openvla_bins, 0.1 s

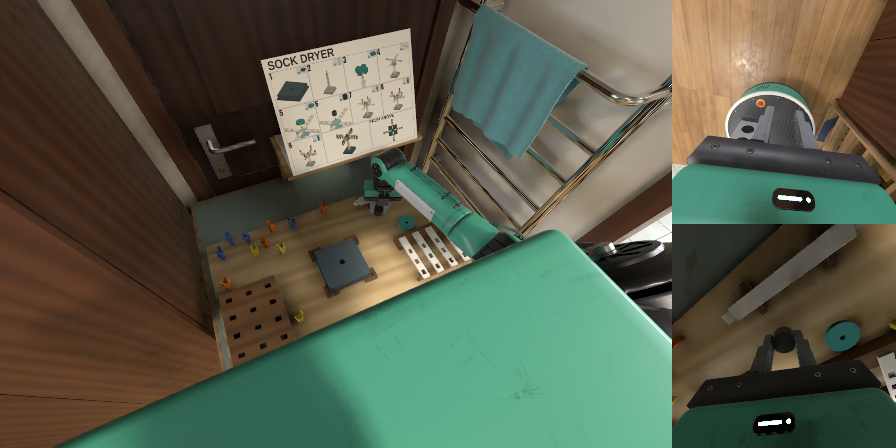R 140 -48 966, -1 55 84, 100 1 0, 31. L -351 739 630, 0 55 84, -42 -76 50, 30. Base. Head -23 57. Camera 1636, 0 -55 -84

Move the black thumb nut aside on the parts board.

125 130 127 128 128 128 47 128 128 128 128 128 128 69 128 128 128 128 128
